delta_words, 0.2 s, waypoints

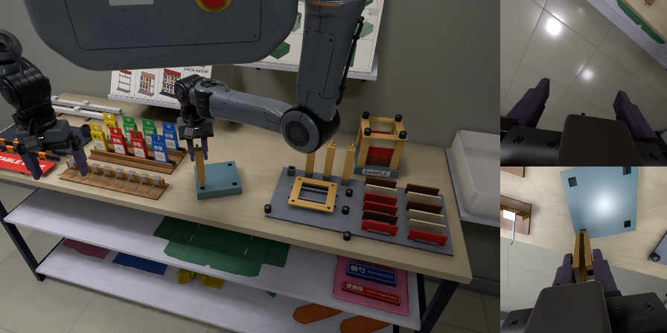R -158 610 849, 0 100 0, 98 0 19, 27. L -446 505 645, 0 100 0, 99 0 12, 94. Base. Camera 1555, -1 61 79, 100 1 0

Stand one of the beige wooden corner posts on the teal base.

R right 1 down 10 near 1 tipnear 1 close 27 B500500500
